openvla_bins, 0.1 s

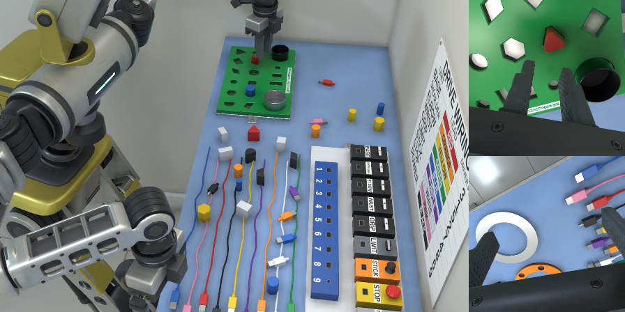R -119 233 942, 0 72 69, 36 -64 68, 110. L 81 -294 1588, 0 73 69, 63 -54 56, 27. Base. Camera 1800, 0 -72 -69

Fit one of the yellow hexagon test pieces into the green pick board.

128 128 128 128 128 128 255 143 138 117 128 130 130 67 128 128 128
